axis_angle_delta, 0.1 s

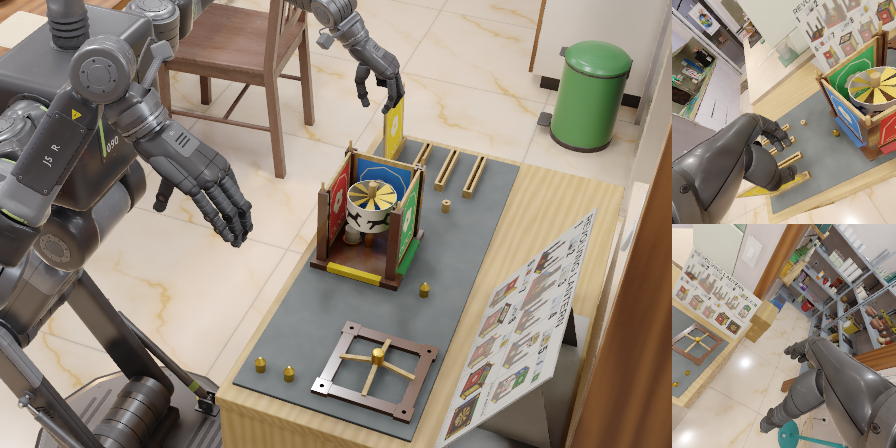R 414 -359 1366, 0 0 -100, 100 0 0, 96, tips 15 -12 123, 21 106 124, 4 106 125, -13 107 122, -28 104 102. L 402 427 1067, 1 -1 -100, -100 -1 -1, 28, tips 15 -26 124, 24 -68 126, 6 -68 125, -10 -40 66, -21 -39 59. Base. Camera 867 -1164 2119, -25 73 -64, 94 35 3

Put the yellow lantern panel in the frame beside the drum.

right position: 0.0 0.0 0.0; rotation: -0.97 0.25 -0.07 0.1
left position: 0.1 5.3 -0.7; rotation: 0.68 0.10 -0.72 0.7; gripper: 2.8; thumb: 0.0 0.0 0.0; index: 0.0 0.0 -0.1; middle: 0.0 -0.1 0.0; ring: 0.0 -0.1 -0.1; little: 0.0 -0.1 0.0
base: 0.0 0.0 0.0
